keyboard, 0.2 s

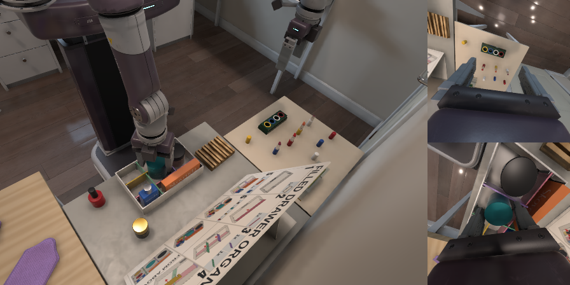R -91 590 367, 0 100 0, 99 0 -16, 64. L 279 398 645, 1 100 0, 65 0 76, 94. Base. Camera 645, 9 79 61, 99 -12 0

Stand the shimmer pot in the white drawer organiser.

R> r4
